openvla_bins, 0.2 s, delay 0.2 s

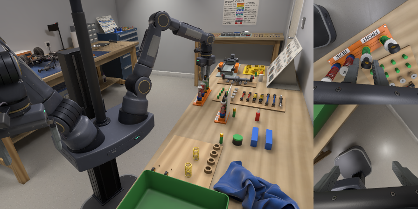R -321 124 543, 8 89 46, -91 25 -32, 110. L 304 -180 1302, 6 89 45, 89 -26 38, 27. Base. Camera 589, -7 -89 -45

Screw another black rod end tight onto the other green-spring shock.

128 128 128 128 128 128 255 128 128 128 122 55 90 62 128 128 128
